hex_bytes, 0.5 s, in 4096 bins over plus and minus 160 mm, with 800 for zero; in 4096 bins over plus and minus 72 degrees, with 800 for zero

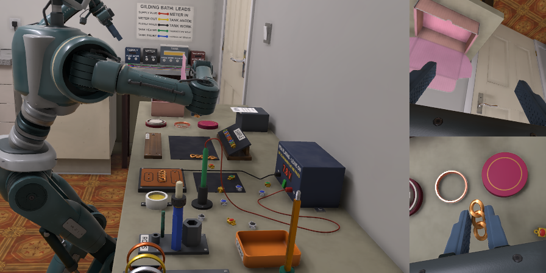R -6 376 1498, -5 86 51, 99 -2 13, 20. L -381 136 1830, 55 80 24, -36 -3 93, 110. Base. Camera 454, 2 30 95, 100 -6 0

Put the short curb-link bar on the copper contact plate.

57D7E564B8317F07B3E07800800800800800800000800800800
